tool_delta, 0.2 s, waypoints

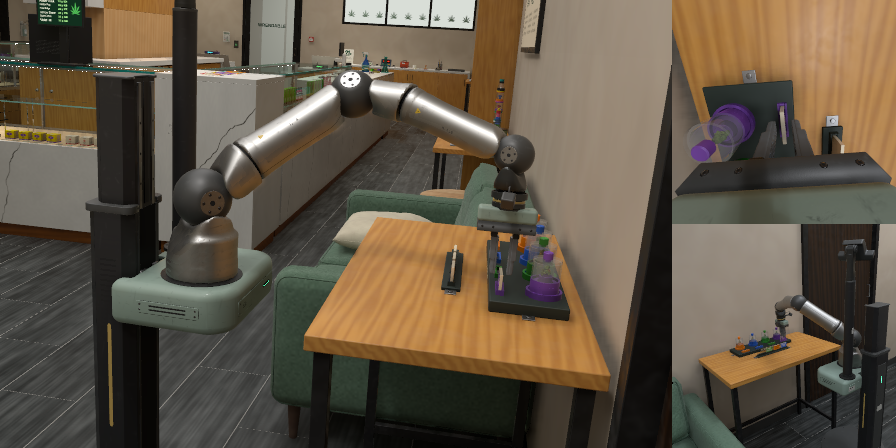R 351 416 1352, -2 100 -8, -98 0 18, 22. Base. Camera 488, 1 25 97, 100 -6 0

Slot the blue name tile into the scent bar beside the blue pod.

R487521472500500500500 B500500500
